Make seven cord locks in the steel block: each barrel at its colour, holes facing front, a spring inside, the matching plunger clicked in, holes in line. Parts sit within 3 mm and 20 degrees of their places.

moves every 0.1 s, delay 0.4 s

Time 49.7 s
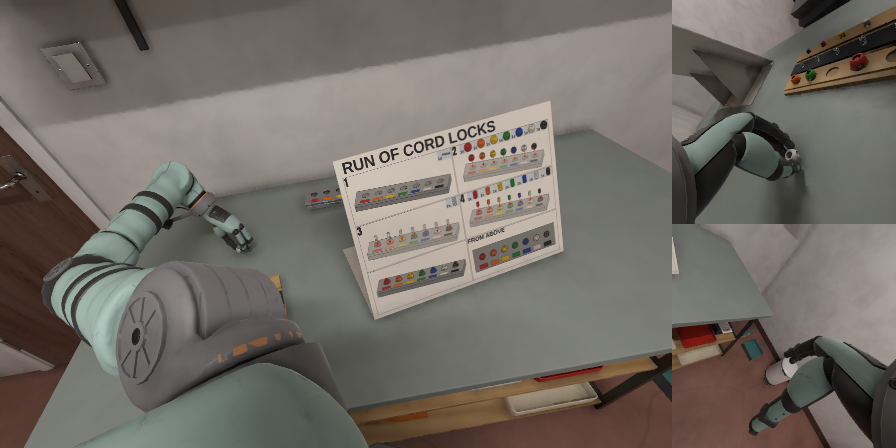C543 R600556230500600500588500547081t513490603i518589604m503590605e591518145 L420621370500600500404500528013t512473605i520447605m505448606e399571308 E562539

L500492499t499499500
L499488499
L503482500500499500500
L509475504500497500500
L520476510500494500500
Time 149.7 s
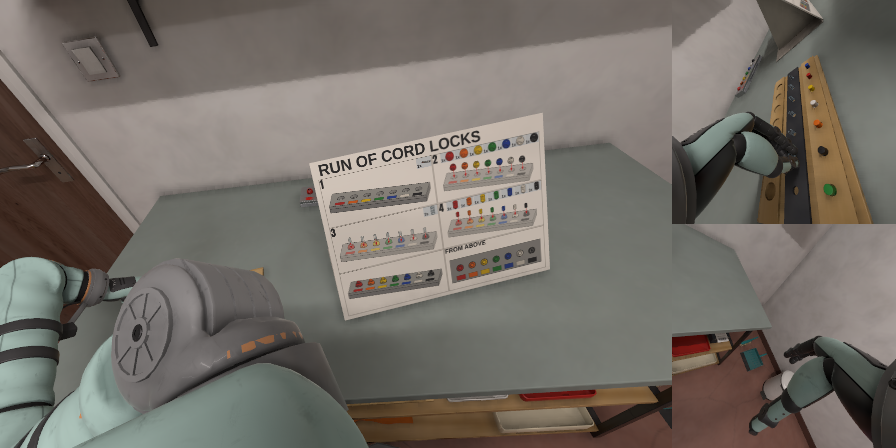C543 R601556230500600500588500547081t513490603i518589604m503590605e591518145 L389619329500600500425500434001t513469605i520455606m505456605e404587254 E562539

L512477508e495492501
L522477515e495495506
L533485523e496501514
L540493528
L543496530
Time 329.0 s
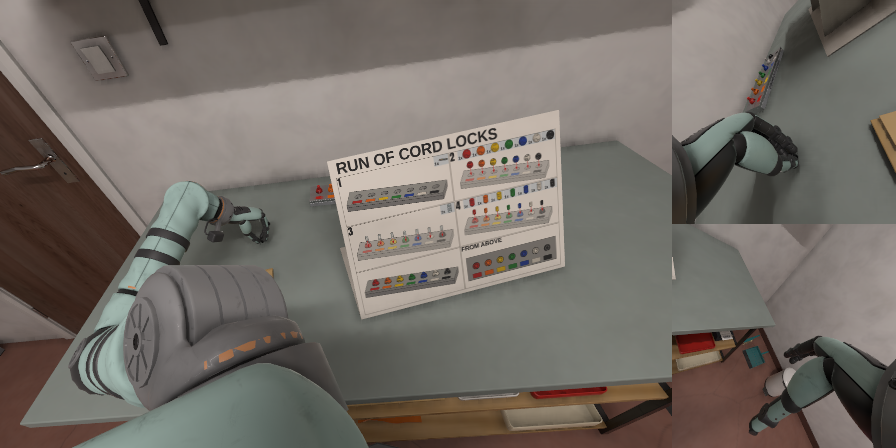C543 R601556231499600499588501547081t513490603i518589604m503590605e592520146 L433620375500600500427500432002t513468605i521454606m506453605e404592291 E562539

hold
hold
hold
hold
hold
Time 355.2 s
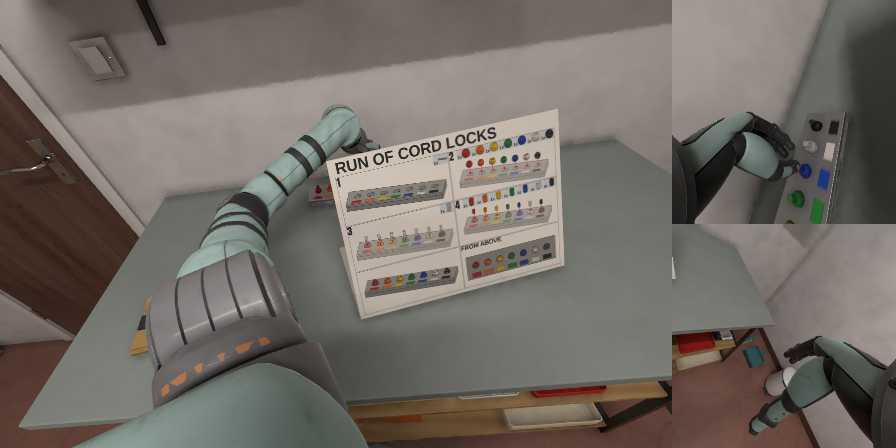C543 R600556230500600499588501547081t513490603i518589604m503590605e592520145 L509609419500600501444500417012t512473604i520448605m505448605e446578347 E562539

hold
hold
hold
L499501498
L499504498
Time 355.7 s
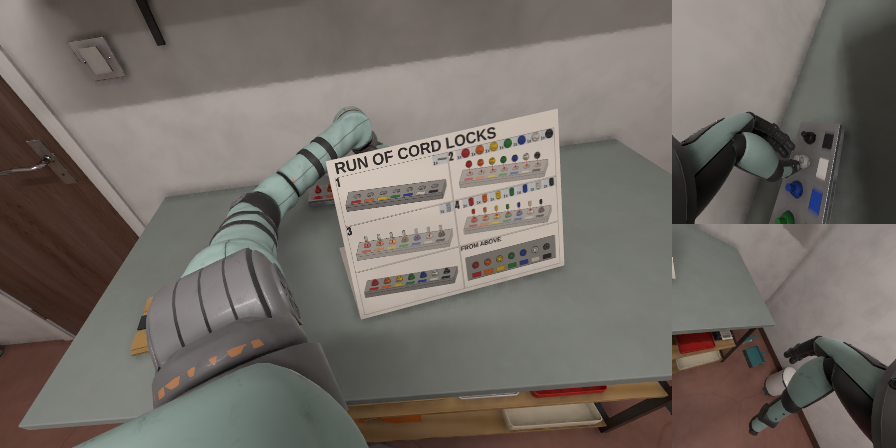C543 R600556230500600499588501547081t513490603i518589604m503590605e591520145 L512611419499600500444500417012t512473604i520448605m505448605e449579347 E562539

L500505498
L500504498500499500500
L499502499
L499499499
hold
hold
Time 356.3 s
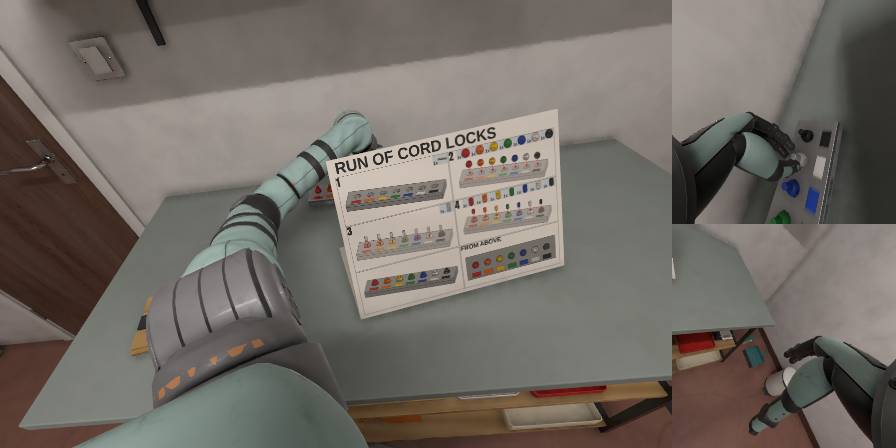C543 R600556230499600499588501547081t513490603i518589604m503590605e591520145 L512614419500600500444500417012t512473604i520448605m505448605e449581346 E562539

Lt500497500i500503500m500503500
Lt500495500i500505500m500505500
Lt500495500i500505500m500505500
Lt500495500i500506500m500505500
Lt500495500i500506500m500505500
Lt500499499i500501499m500501499
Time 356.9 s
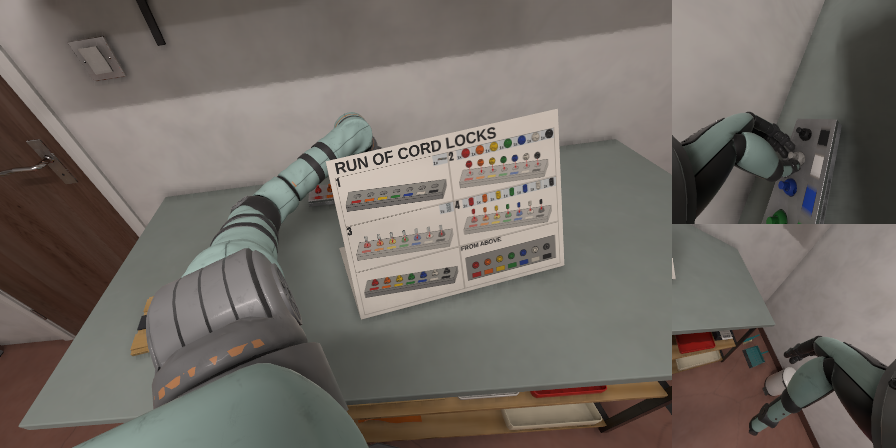C543 R600556230500600499588501547081t513490603i518589604m503590605e591520145 L512614419500600500445500417010t512472604i520449606m505450605e449581346 E562539

hold
Lt501499499m500499499
L500498499500501499500
L500498499500505499500
L499498498500508500500
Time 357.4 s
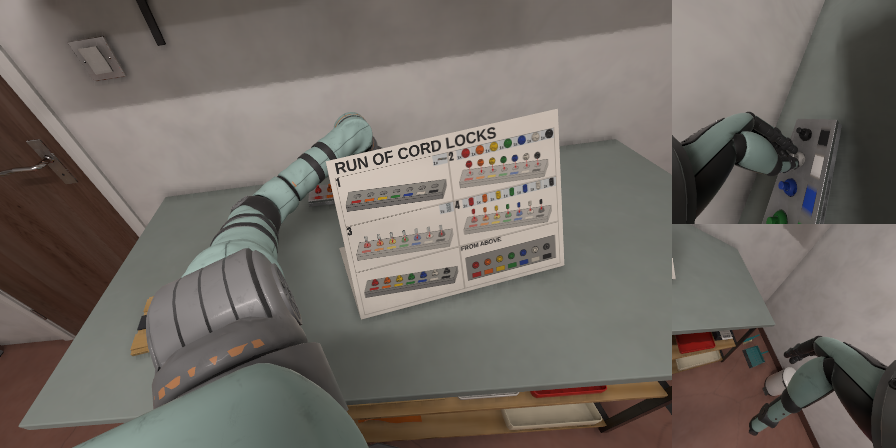C543 R600556230499600499588501547081t513490603i518589604m503590605e591520145 L512614419500600500445500417002t512469605i520454606m505454605e449581346 E562539

L499498498500510500500
L499498499500509500500
L500498499500506500500t500499500
L500499499
hold
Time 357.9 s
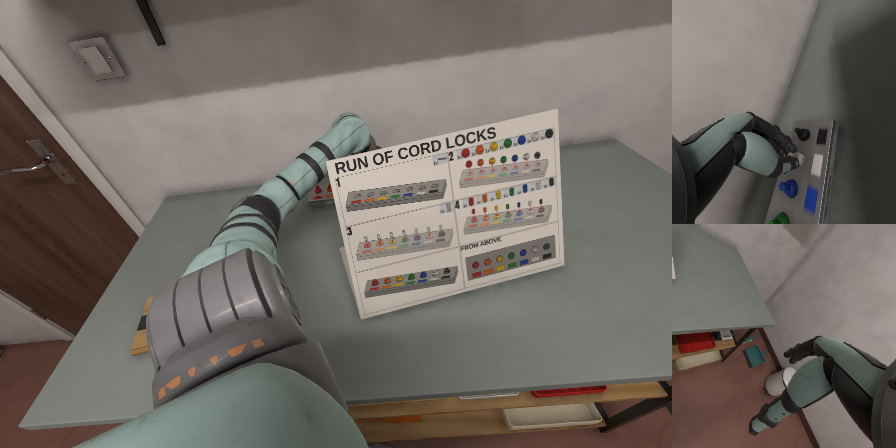C543 R600556230499600499588501547081t513490603i518589604m503590605e591520145 L512614418500600500436500423003t513469604i520453605m505454605e449581346 E562539

hold
hold
hold
Lt500499500
Lt500501500i500499500m500499500
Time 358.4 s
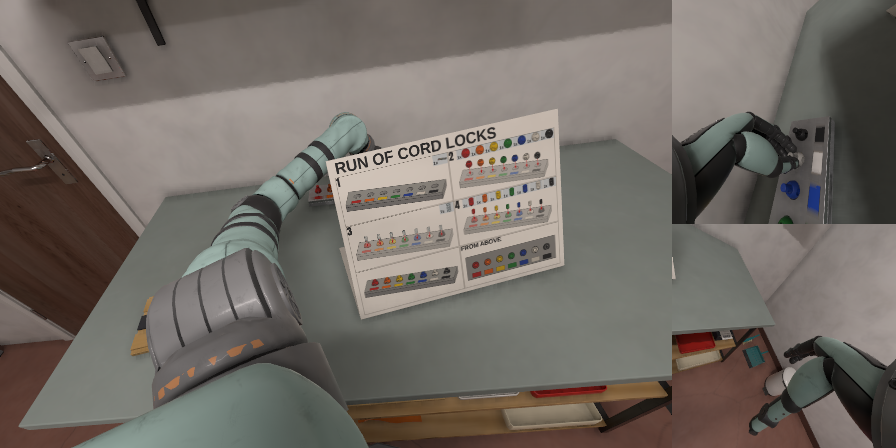C543 R600556230499600499588501547081t513490603i518589604m503590605e591520145 L512615419500600500432500427003t513469605i520453605m505454605e449581347 E562539

Lt500502500i500498500m500498500
Lt500503500i500497500m500497500
Lt500503500i500497500m500497500
Lt500503500m500497500
Li500498500m500497500
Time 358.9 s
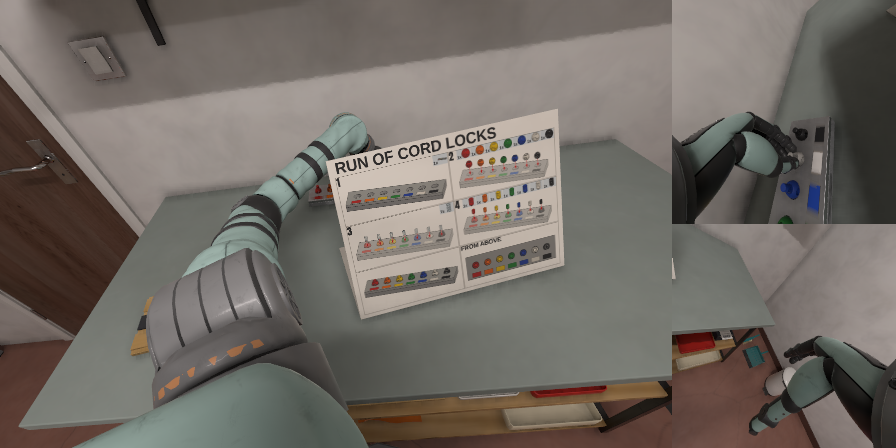C543 R600556230499600499588501547081t513490603i518589604m503590605e591520145 L512615419500600500432500427004t513469605i520452605m505453605e449581347 E562539

L499497499
L499493499
L500488498
L500482498
L499479499e502494503
L499481499
L500487498
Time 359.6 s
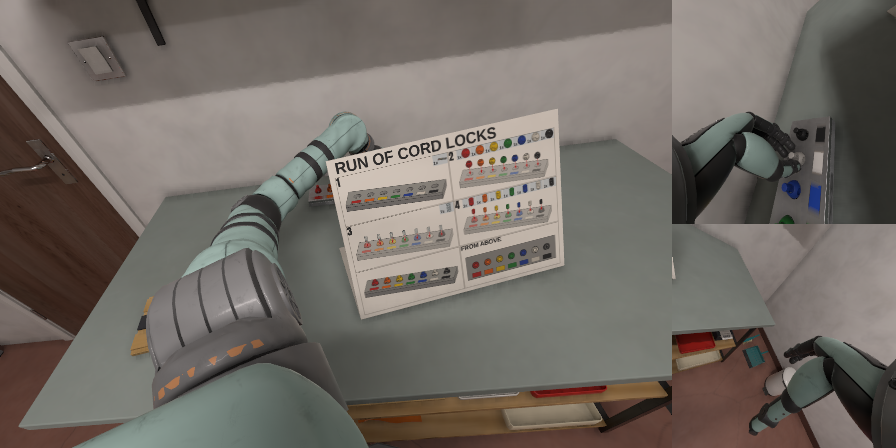C543 R600556230499600499588501547081t513490603i518589604m503590605e591520145 L512614419500600500432500427013t513473605i520448605m505448605e449580347 E562539

L500493498
L500496499
hold
hold
hold
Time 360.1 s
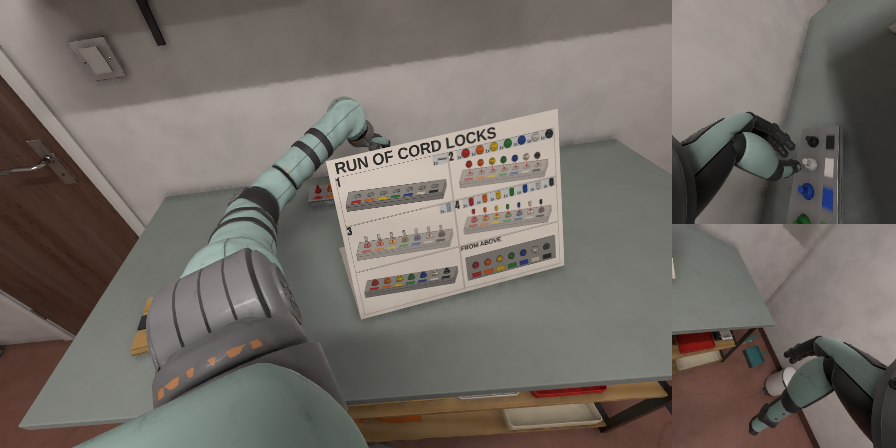C543 R600556230499600499588501547081t513490603i518589604m503590605e591520145 L512606419500600500432500427013t513473605i520448605m505448605e449577348 E562539

Lt500505501i500494502m499504498
Lt500516502i499481503m499513486
Lt500528501i496472501m499515472
Lt500530498i493471497m500510468
Lt500523496m500503474
Lt500512497i496491497m501501488
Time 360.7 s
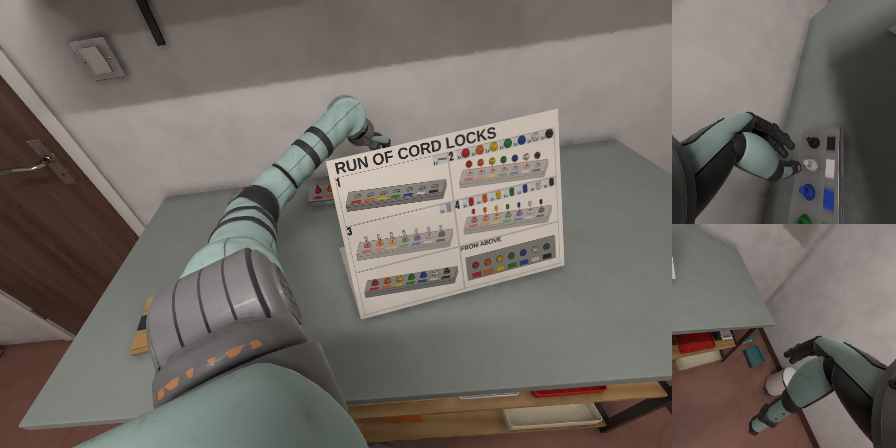C543 R600556230499600499588501547081t513490603i518589604m503590605e591520145 L512605419500600500432500427019t512479606i520440608m505454601e449577348 E562539

Lm501501495
Lm501499496
Lt500498501i500501500m500499497
L498498499503500501500t500496501i500505501
L495497499507499503500t500495501i500504501
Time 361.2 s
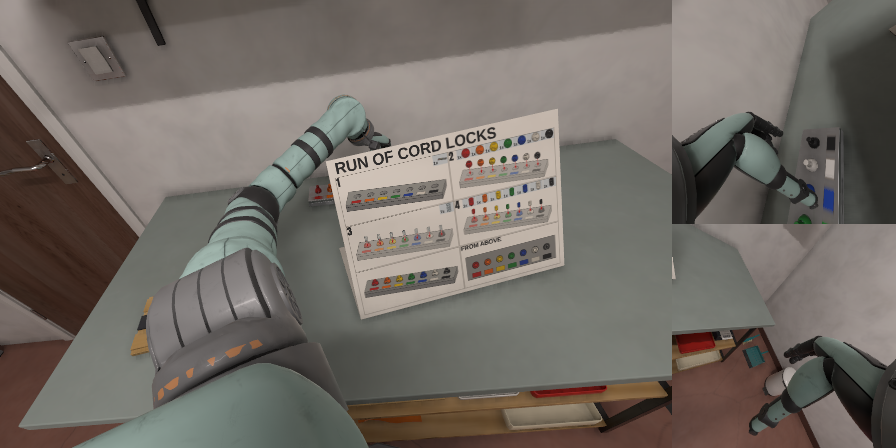C543 R600556230499600499588501547081t513490603i518589604m503590605e591520145 L512605419500600500432500427058t512509604i513413605m505464566e449577348 E562539

L492497500511498505500t501495501i500507498
L489496500514499506500i500507496
L486495501516499507500t500497500i500506494
L483495503517498507500t500498499i500504494
L480495504516498507500i500504494
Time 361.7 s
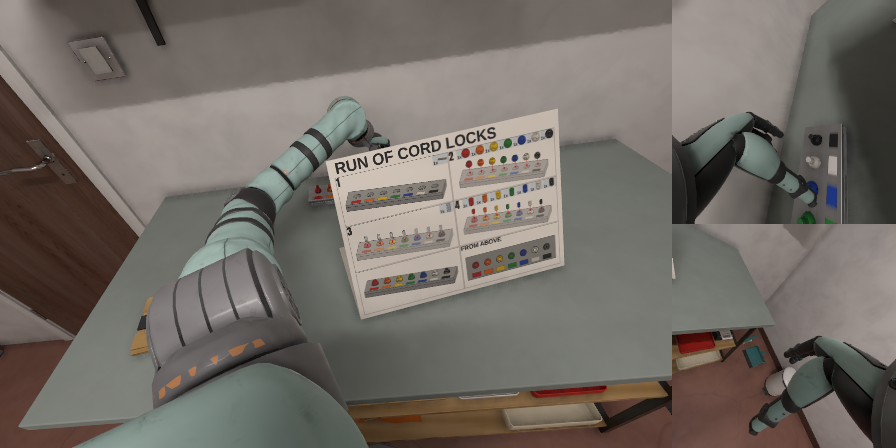C543 R600556230499600499588501547081t513490603i518589604m503590605e591520145 L511605419496599510433504426053t512506604i513418605m505463563e446577347 E562539

L477495504516499508500t500498496i500504494
L477495504517499508500t500496494i500504494
L478495504517498507500t500496494i500504496
L482496503516498507500t499496494i500505498
L486497502516498507500t499496494i500504499
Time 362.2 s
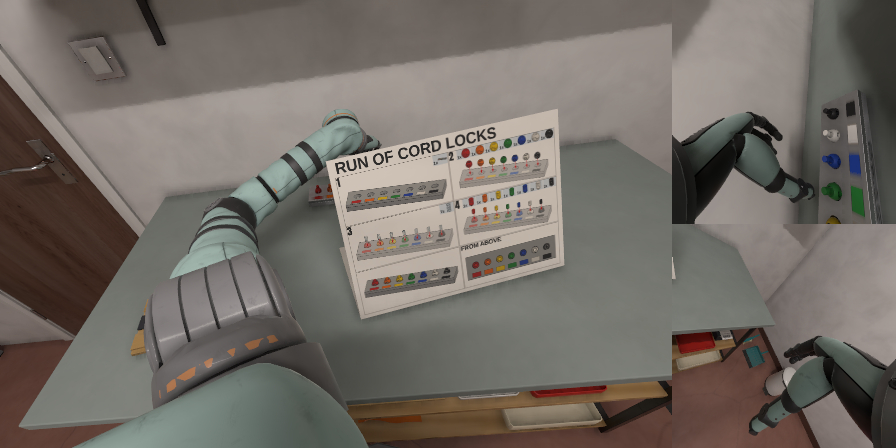C543 R600556230499600499588501547081t513490603i518589604m503590605e591520145 L502603422483592536433516427044t513502604i513427596m505463563e438578344 E562539

L489497501515498507500t500496495i501505500
L492498500512499506500t500496495i500505500
L495498500508499504500t500496496i500505500
Lt500494498i500505500
L500498499501500500500i501505500
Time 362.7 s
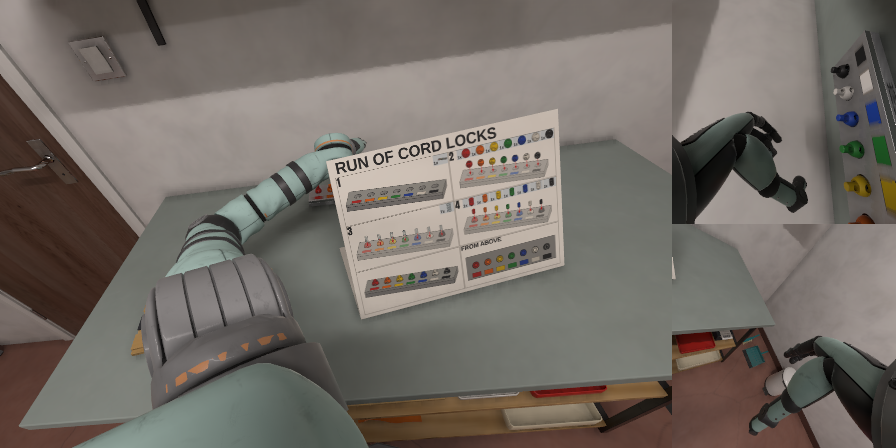C543 R600556230499600499588501547081t513490603i518589604m503590605e592520145 L491601425469572563432530433032t513494594i513435591m505463563e431584337 E562539

Lt501495500i501505500
Lt501495500i501505500
Li500505500
Lt500496499i500505500
Lt500495499i500505500
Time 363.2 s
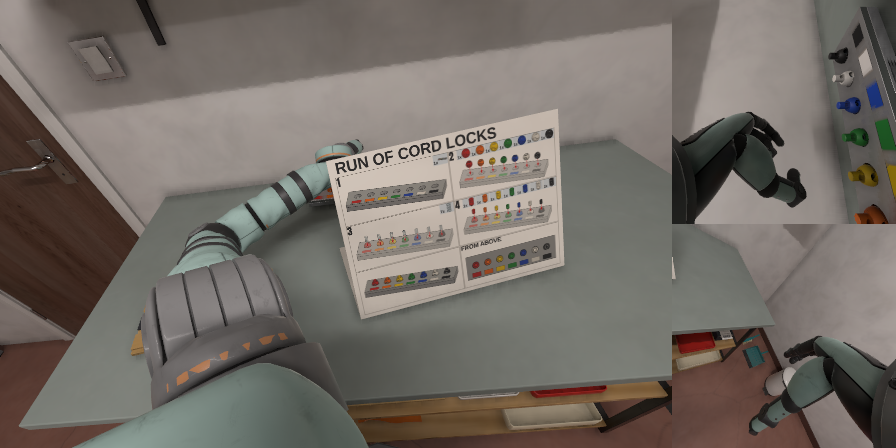C543 R600556230499600499588501547081t513490603i518589604m503590605e592520145 L490601426466566567432532435021t513487591i514442591m505463563e430585336 E562539

Lt501495500i501505500
Lt501496500i501505500
Lt501496500i501505500
Lt500496500i500505500
Lt500495500i500505500
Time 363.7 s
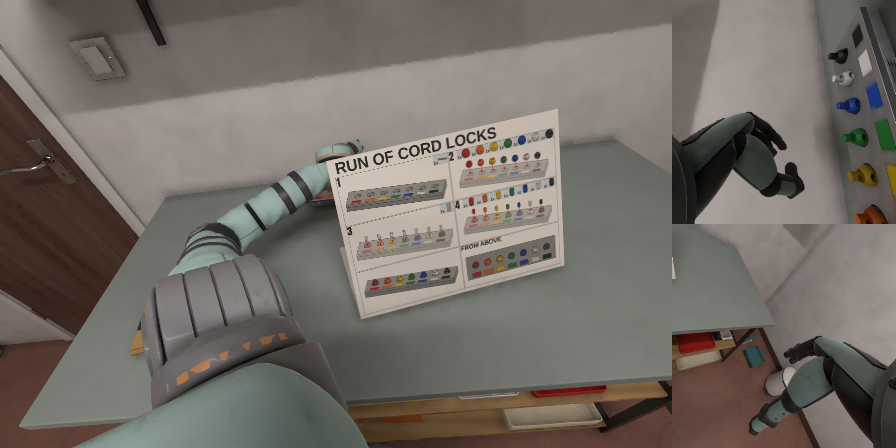C543 R600556230499600499588501547081t513490603i518589604m503590605e592520145 L490601426466566567432532434010t514479590i515450592m505464562e430585336 E562539

Lt500495500
Lt500496500
Li500500501
Lt500504506i499492508m500499504
Lt500516512i498478513m499492524
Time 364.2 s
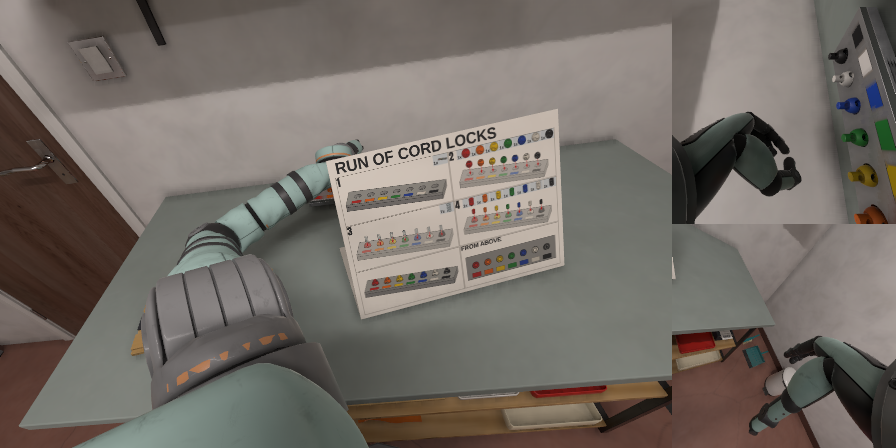C543 R600556230499600499588501547081t513490603i518589604m503590605e592520145 L490601426466566567432532434001t514474590i516456592m505464562e430585336 E562539

Lt499530513i501465512m498469540
Lt499530508i504467505m499453535
Lt500523501i504478499m501460518
Lt499512498i504489497m502478503
Lt499506498m502488499
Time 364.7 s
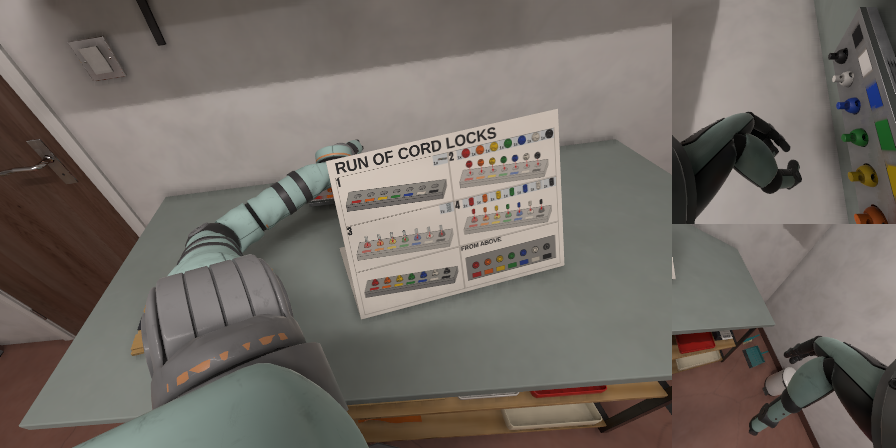C543 R600556230499600499588501547081t513490603i518589604m503590605e592520145 L490601426466566567432532434017t514481600i514442604m504461578e430585336 E562539

Lm501493500
Lt500494501i501500500m500503500
Lt500488501i501506500m500512500
Lt500484501i500509500
Lt500487500i500508499m500512500
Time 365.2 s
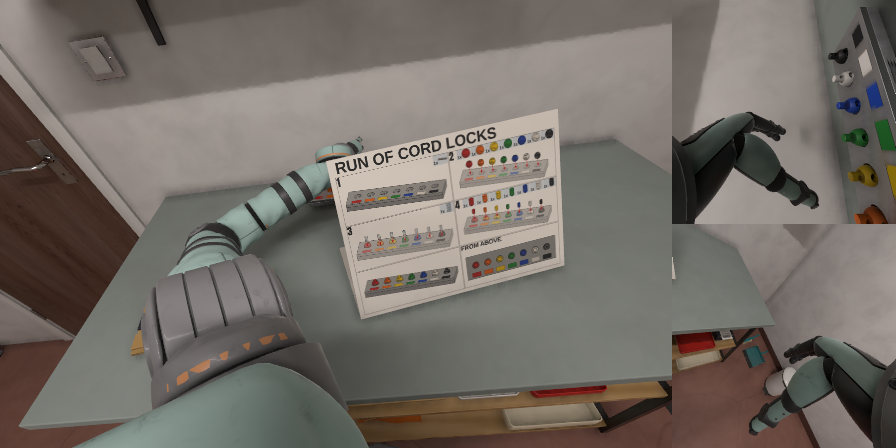C543 R600556230499600499588501547081t513490603i518589604m503590605e592520145 L490601426466566567432532434081t513510603i519414605m505413605e430585336 E562539

Lt500487500i500508499m500512500
Lt500486500i500510500m500512500
Lt500486500i500512500m500512500
Lt500489500i500512500m500512500
Lt500490500i500512500m500512500
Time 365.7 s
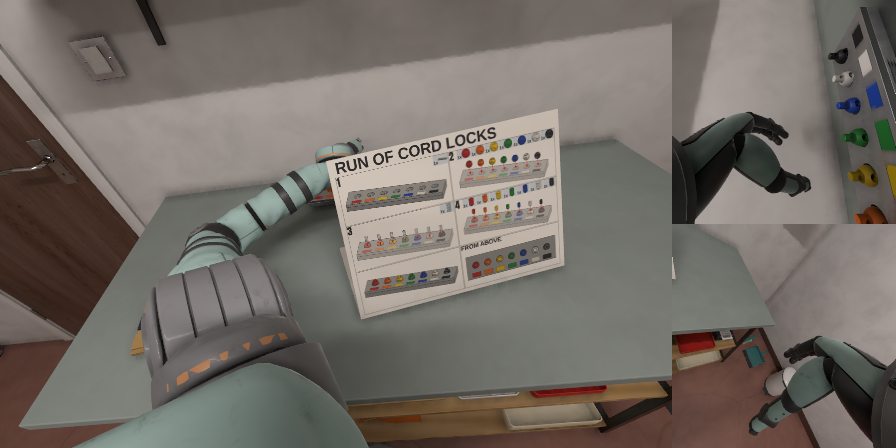C543 R600556230499600499588501547081t513490603i518589604m503590605e592520145 L490601426466566567432532434052t513492604i520426605m505429605e430585336 E562539

Lt500498500i500511500m500505500
Lt500497500i500506500m500504500
Lt500500499i500502499m500502499
Lt501491497i499504498m500506498
Lt500499500i500501500m500501500
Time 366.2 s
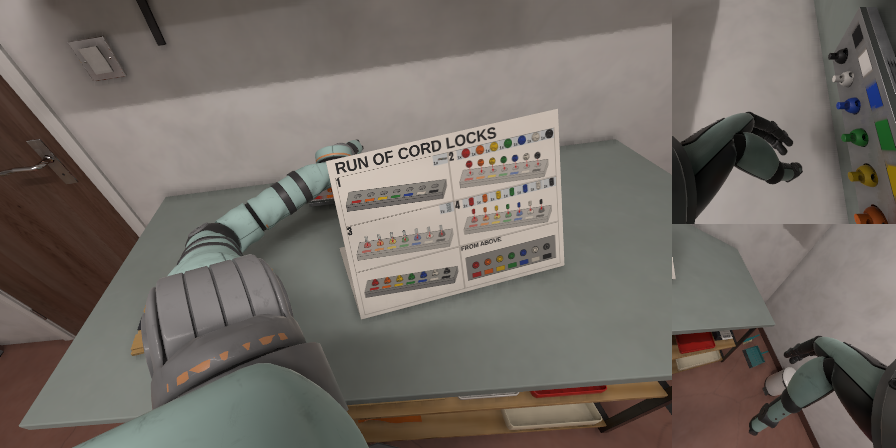C543 R600556230499600499588501547081t513490603i518589604m503590605e592520145 L490601426466566567432532434019t513476605i520442606m505445605e430585336 E562539

Lt500494499i500503500m500502499
Lt501489497i499506499m500505498
L499498498t500502501i500500501m500499501
L499499498i501498501
L498500497i501497501
L498501496497500498500
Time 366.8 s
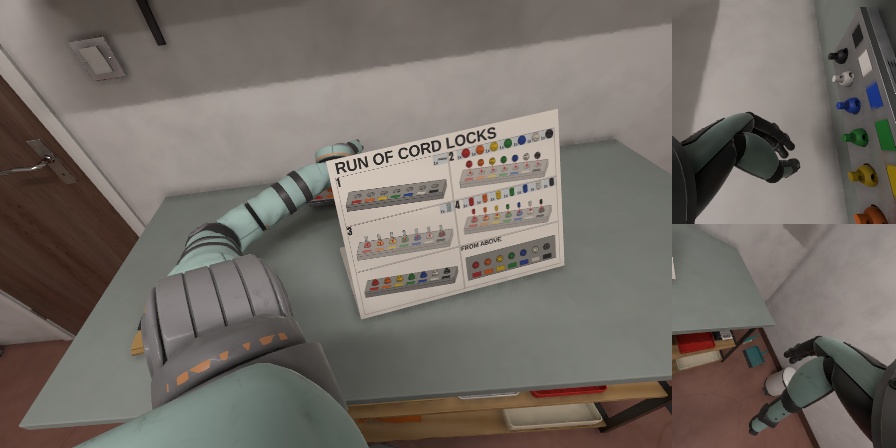C543 R600556230499600499588501547081t513490603i518589604m503590605e592520145 L490601426466566567432532434008t513470603i520449605m505450604e430585336 E562539

L497501495492499496500m500499500
L496502495488498494500
L496503495486498492500
L495504494485499491500
L494505492484499491500
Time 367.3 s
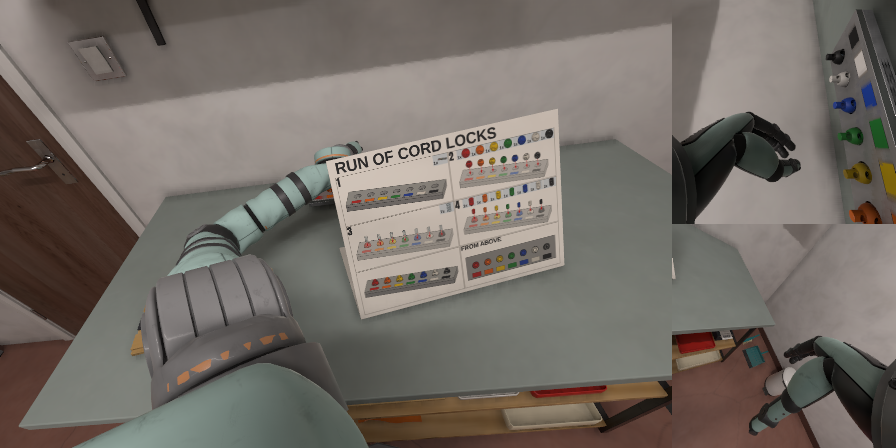C543 R600556230499600499588501547081t513490603i518589604m503590605e592520145 L489602425467568566432532434011t513473604i520449606m505449605e430586335 E562539

L494505492484498492500
L495505492484498492500
L495505493484498491500
L495505495484498491500
L496504497485498492500
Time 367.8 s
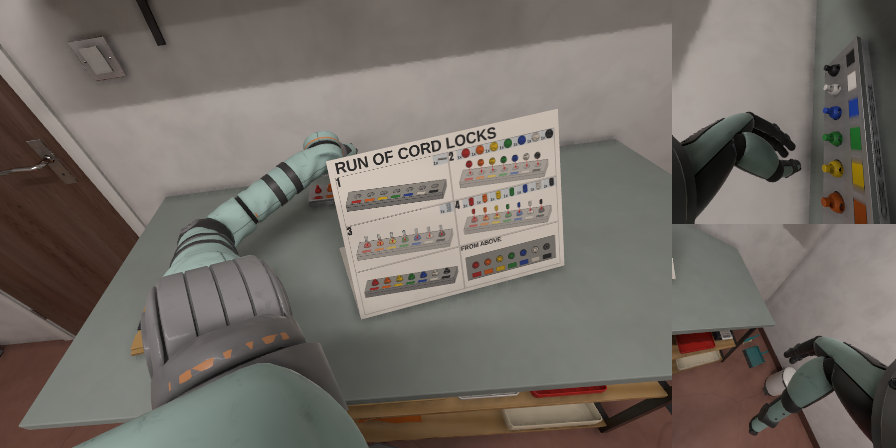C543 R600556230499600499588501547081t513490603i518589604m503590605e592520145 L487606421477587545438522425012t513473604i520449606m505448605e428582336 E562539

L498504499485498492500
L499502500487499493500
L499501500490499494500
L499500500494499497500
L499498499498500499500
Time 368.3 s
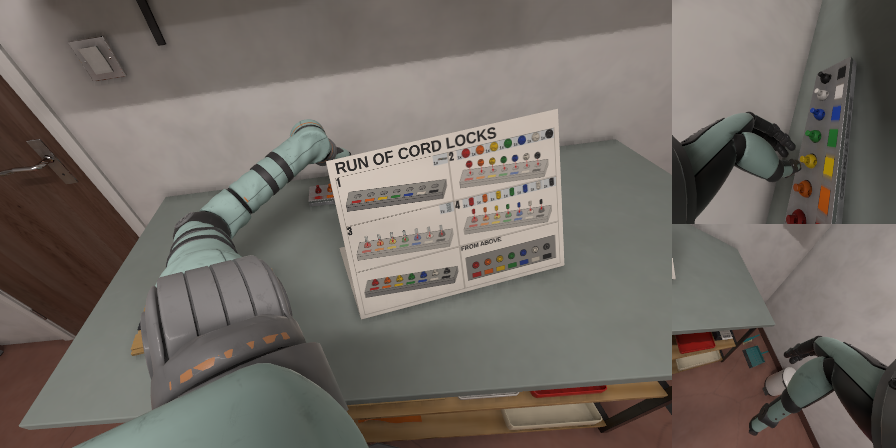C543 R600556230499600499588501547081t513490603i518589604m503590605e592520145 L485610418491598516444508418012t513473604i520449606m505448605e428579337 E562539

hold
hold
L500502499
L500505499
L500505499
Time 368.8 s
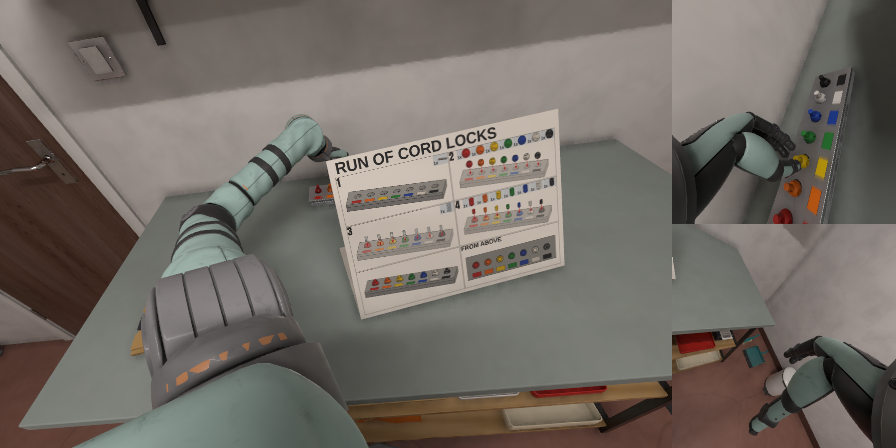C543 R600556230499600499588501547081t513490603i518589604m503590605e592520145 L485611418500600500445500416012t513473604i520449606m505448605e430578339 E562539

L500504499
hold
hold
hold
Lt500495500i500506500m500505500
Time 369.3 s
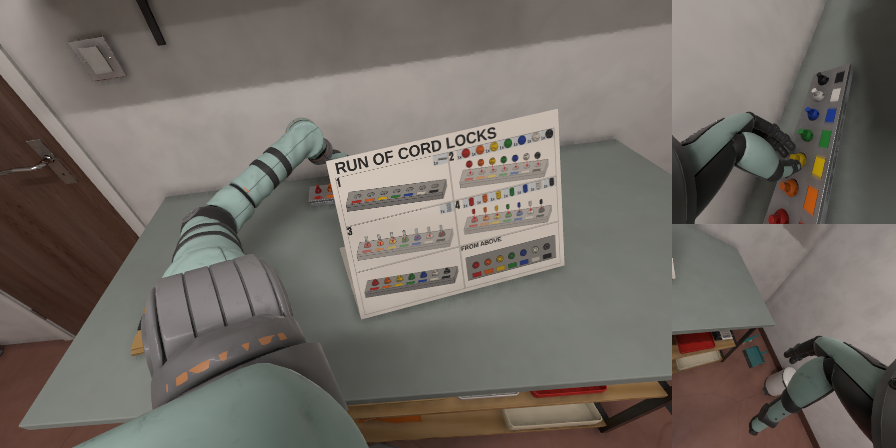C543 R600556230499600499588501547081t513490603i518589604m503590605e592520145 L485614418500600500445500416012t513473604i520449606m505448605e431579339 E562539

hold
Lt500495500i500506500m500505500
Lt500495500i500506500m500505500
Lt500499500i500503500m500501500
Li499501499
Lt500499499m500500499
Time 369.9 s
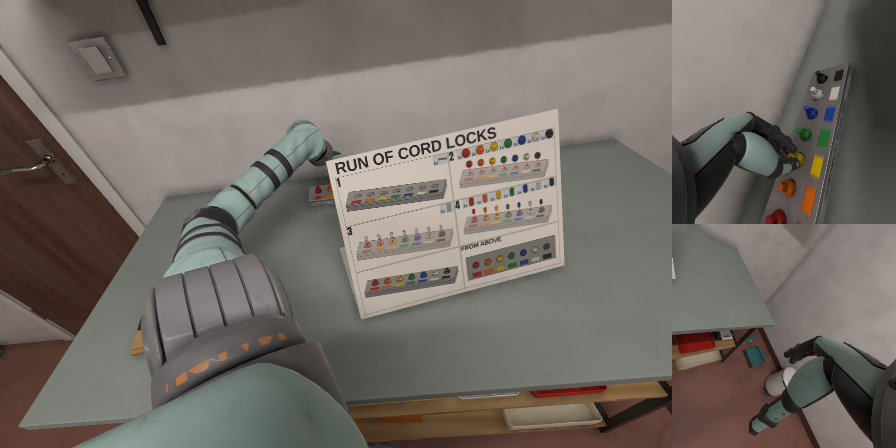C543 R600556230499600499588501547081t513490603i518589604m503590605e592520145 L486614418500600500445500416004t513469605i520453606m505452605e431579339 E562539

Lm500501499
L499498499500497500500
L499498499501492500500
L500498498501489500500
L500498498500488500500
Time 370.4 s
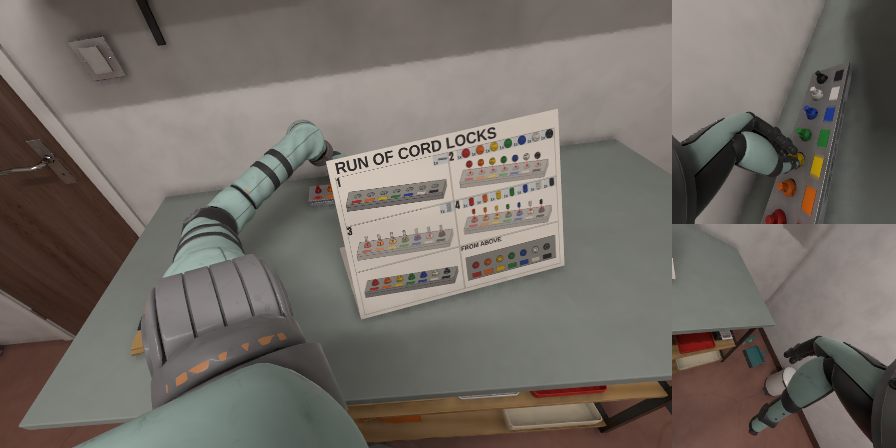C543 R600556230499600499588501547081t513490603i518589604m503590605e592520145 L486614418500600500445500416003t513469605i520455605m506453605e431579339 E562539

L499499499500490500500
L500499499
hold
hold
hold
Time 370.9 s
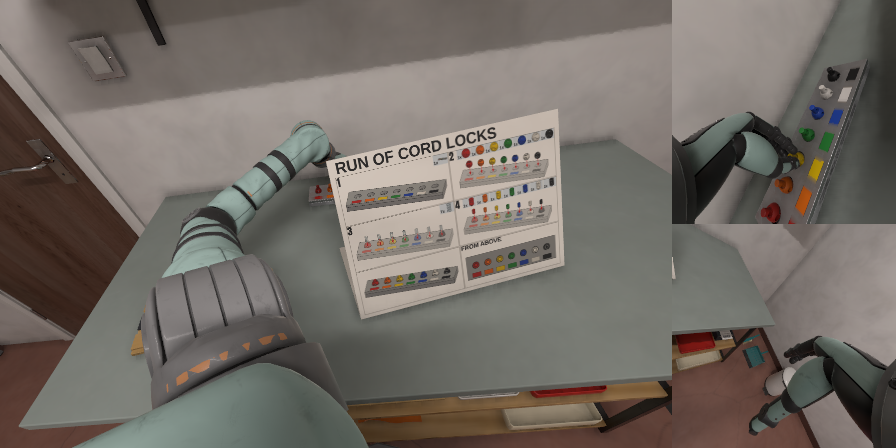C543 R600556230500600499588501547081t513490603i518589604m503590605e592520145 L485615418500600500460500408003t513469605i520455605m506453605e430579339 E562539

Lt500499500m500501500
Lt500501500i500499500m500499500
Lt500502500i500498500m500498500
Lt500502500i500497500m500497500
Lt500503500i500497500m500497500
Li500495500m500497500
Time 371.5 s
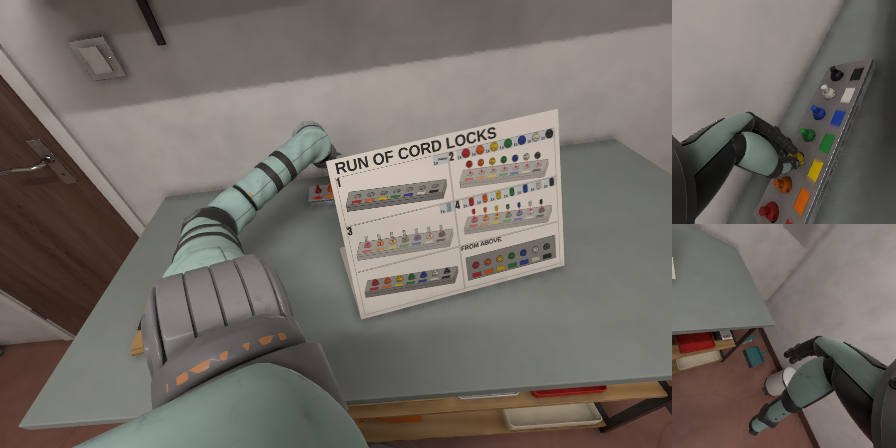C543 R600556230500600499588501547081t513490603i518589604m503590605e592520145 L486615418500600500462500408003t513470605i520455605m506453605e430579339 E562539

hold
hold
hold
hold
L500494499
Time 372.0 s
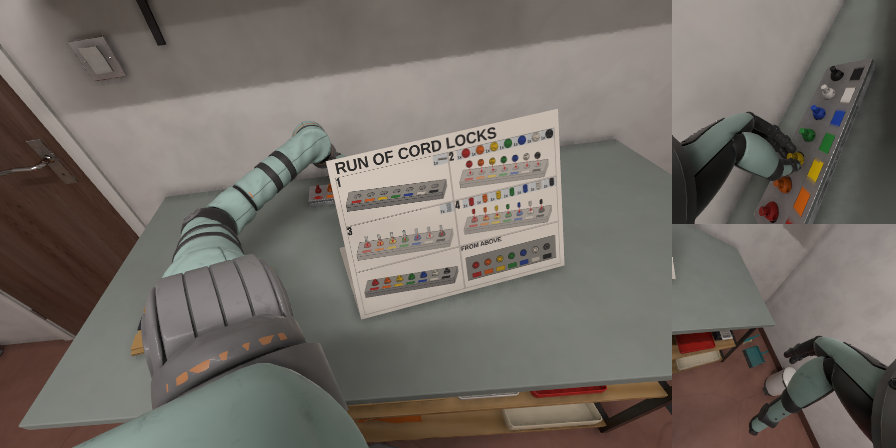C543 R600556230499600499588501547081t513490603i518589604m503590605e592520145 L486615418500600500462500408011t513473605i520450605m506449605e430579339 E562539

L500488499
L499482498
L499479498
L500481499
L500485499
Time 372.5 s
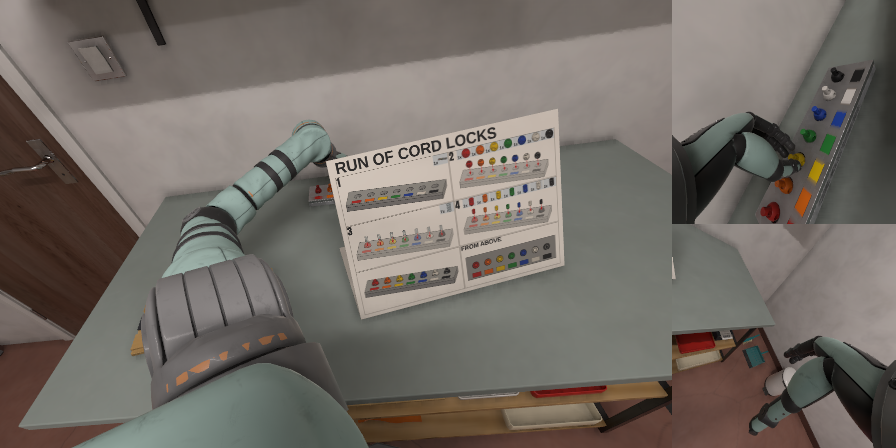C543 R600556230499600499588501547081t513490603i518589604m503590605e592520145 L486614418500600500462500408012t513473605i520448605m506449605e430579339 E562539

L500491499
hold
hold
hold
Lt500504501i500494502m499502498
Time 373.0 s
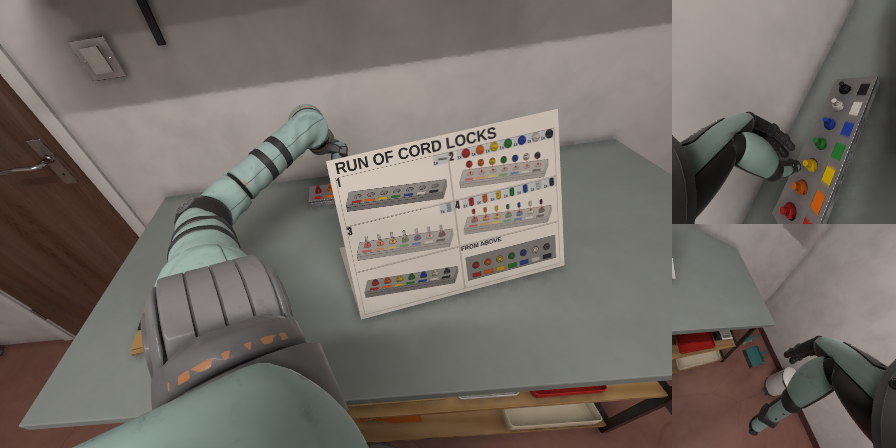C543 R600556230499600499588501547081t513490603i518589604m503590605e592520145 L486605418500600500462500408012t513473605i520448605m506449605e429574340 E562539

Lt500515502i499482503m499511488
Lt500528501i496472501m499516472
Lt500531498i496471497m500511465
Lt500524496i495480495m501504474
Lt500513497i496490497m501500487
hold
Lm500499496
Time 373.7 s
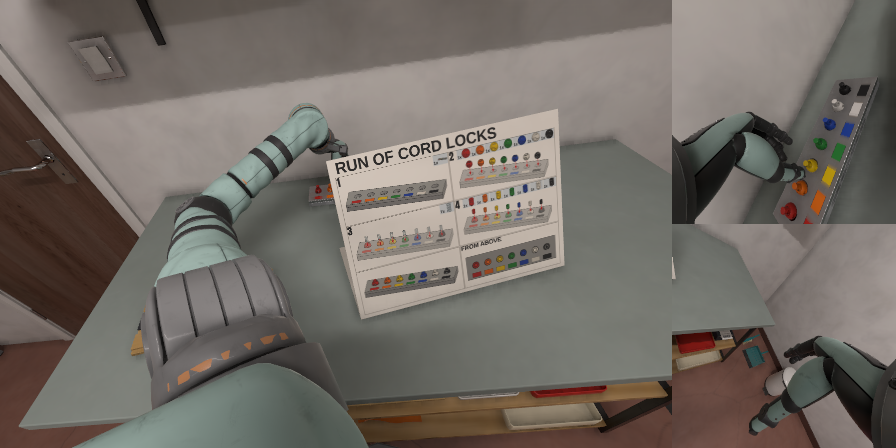C543 R600556230499600499588501547081t513490603i518589604m503590605e592520145 L486605418500600500462500408029t513487607i519431608m504460591e429574341 E562539

L499498498500500501500t500496501i499503501
L500497499503501503500
L501496499507502505500t500495501i500504501
L502494499510504508500t500494498i500505500
L503493500512505509500t500494497i500505498
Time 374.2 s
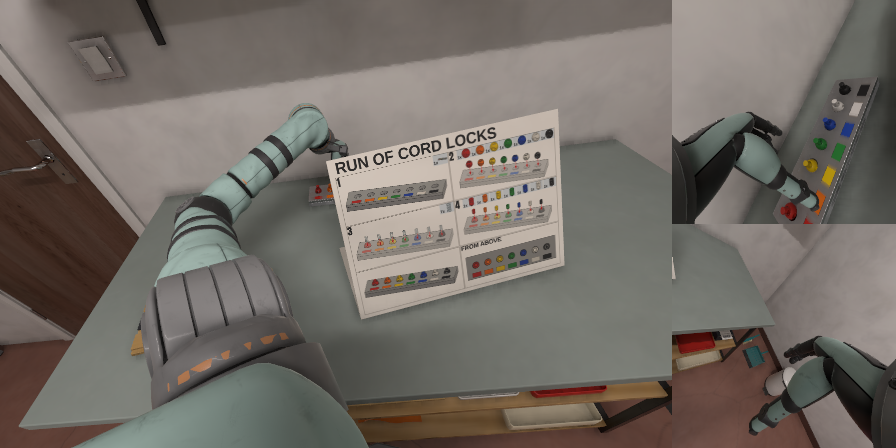C543 R600556230499600499588501547081t513490603i518589604m503590605e592520145 L486605418500600500462500408060t513510603i513411604m505464564e430574341 E562539

L503492501513505510500t500494495i500505496
L503492501514504510500t500495494i500505494
L504490502514504510500t500495493i500504494
L505489503513505510500t500495493i500504494
L505488503513505510500t500495493i500504494
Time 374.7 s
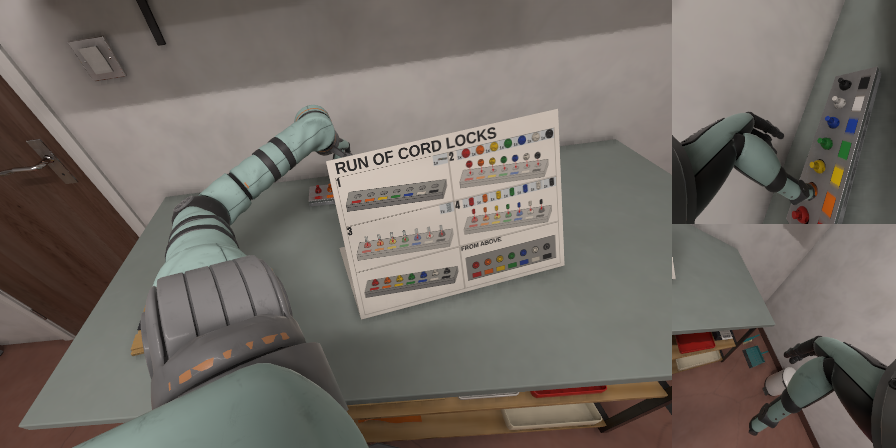C543 R600556230499600499588501547081t513490603i518589604m503590605e592520145 L486603419487598517455510411046t513501602i513420604m505463562e428573340 E562539

L504488503513505510500t500495495i500504494
L504489504513505510500t500495498i500504496
L504490503513505510500t500495499i500505498
L504490502514504510500t500494500i500505500
L503492502514504510500t500495500i500505500
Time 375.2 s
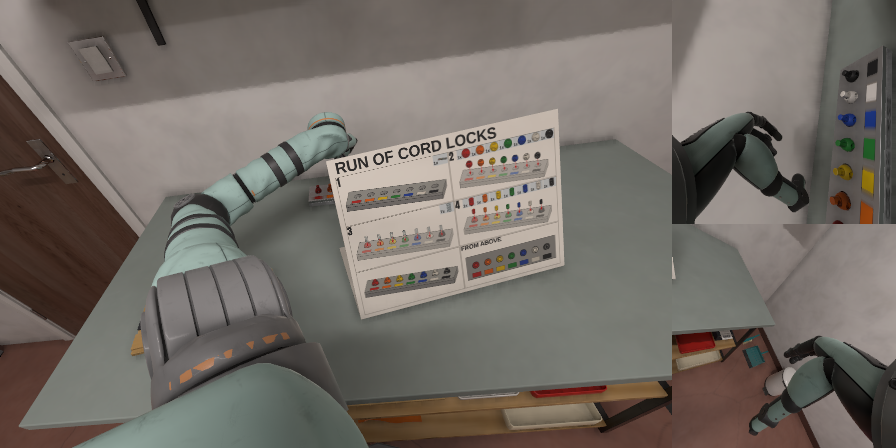C543 R600556230500600499588501547081t513490603i518589604m503590605e592520145 L488599421473587540446520418035t513493593i513428595m505463562e429573341 E562539

L503493501513505510500i500505500
L502494501513505510500i501505500
L501496500511504508500i501505500
L500497500508503506500t501499500i501505500
L500498499505502504500t501498500i501505500
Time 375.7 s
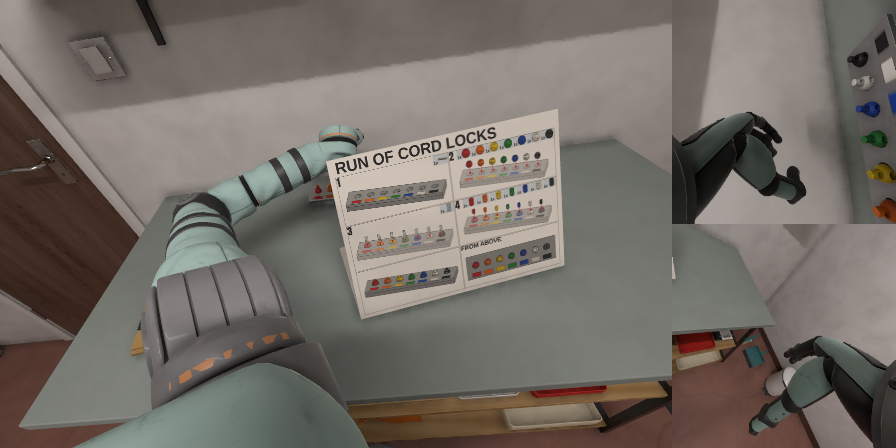C543 R600556230499600499588501547081t513490603i518589604m503590605e592520145 L490593425461566564433528431023t513484591i513436592m505463562e429573341 E562539

Lt500496500i500505500
Lt500496500i500505500
Lt500496500i500505500
Lt501497500i501505500
Lt501497500i501505500
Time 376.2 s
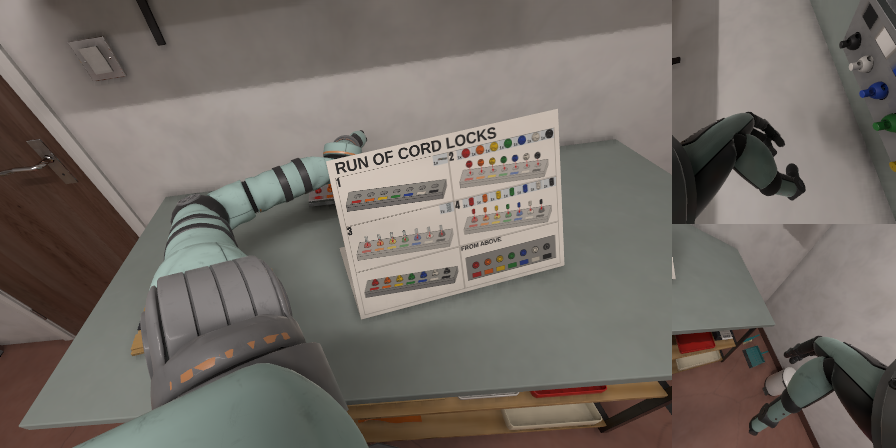C543 R600556230500600499588501547081t513490603i518589604m503590605e592520145 L491592426458550576426529439017t514482591i515443592m505463562e429573340 E562539

Lt501496500i501505500
Lt500496500i500505500
L499497499t500496500i500505500
Lt500496499i501505499
Lt500496499
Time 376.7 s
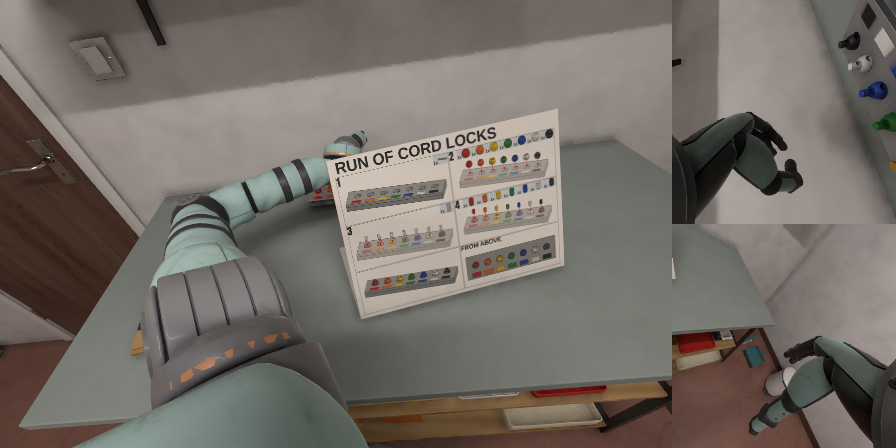C543 R600556230499600499588501547081t513490603i518589604m503590605e592520145 L491592426458550576426529440008t515477591i515450592m505463562e428573340 E562539

Lt500496499
Lt500499502i499498503m500500502
Lt500508509i498486511m499499512
Lt500525514i499471515m499485532
Lt499533511i503461509m500459539
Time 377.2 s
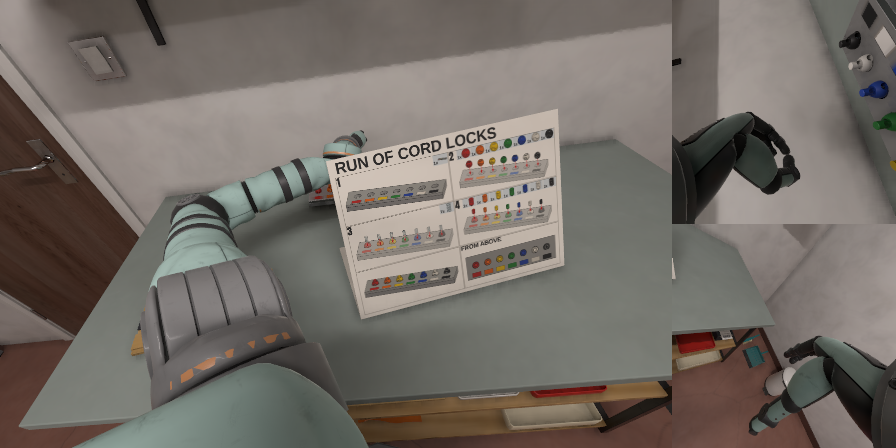C543 R600556230499600499588501547081t513490603i518589604m503590605e592520145 L491592426458550576426529440000t515471590i516457592m505463562e428573340 E562539

Lt500531504i504470502m501450528
Lt499518500i504485498
Lt499508499i503493498m501482501
Lt498504499m500493500
Lm500497500
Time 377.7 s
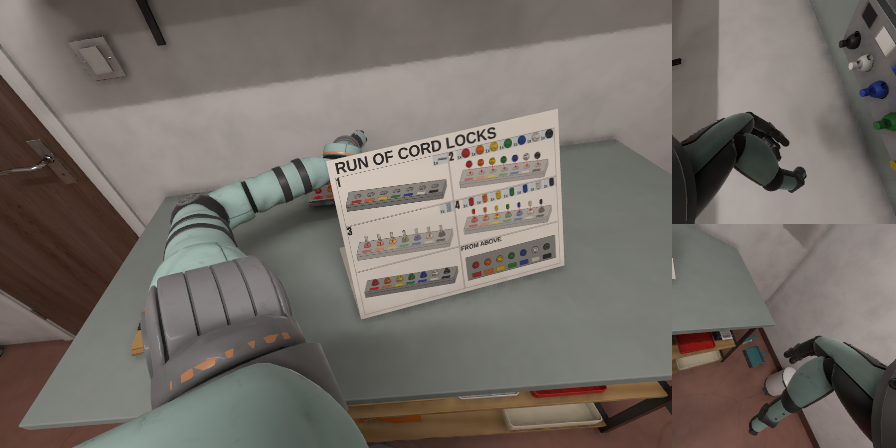C543 R600556230499600499588501547081t513490603i518589604m503590605e592520145 L491592426458550576426529440039t515491604i515428607m504449595e428573340 E562539

Lt499496501i500504501m500504500
Lt500489501i500511501m500510500
Lt500489501i500512501m500511500
Lt500488500i500510500m500511500
Lt500490500i500510500m500511500
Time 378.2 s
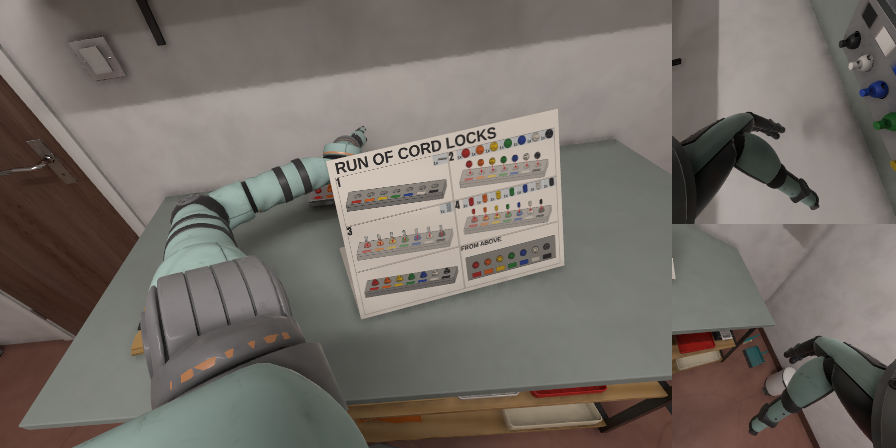C543 R600556230499600499588501547081t513490603i518589604m503590605e592520145 L491592426458550576426529440081t513510603i520411604m505411606e428573340 E562539

Lt500490500i500510500m500511500
Lt500489500i500510500m500512500
Lt500490500i500511500m500512500
Lt500490500i500513500m500513500
Lt500490500m500511500
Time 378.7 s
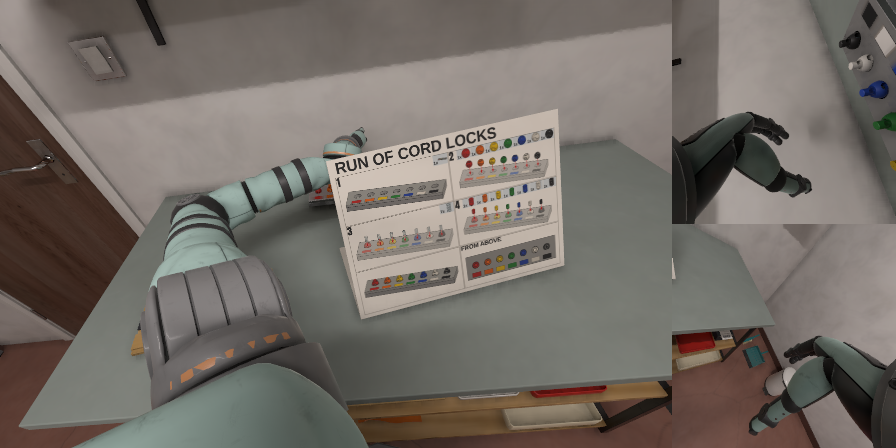C543 R600556230499600499588501547081t513490603i518589604m503590605e592520145 L491592426458550576426529440056t513495605i520427606m505426606e428573340 E562539

Lt500491499i500507499m500506499
Lt500495499m500504499
Lt500500499
Lt500496499i500503499m500503499
Lt500499500i500501500m500500501
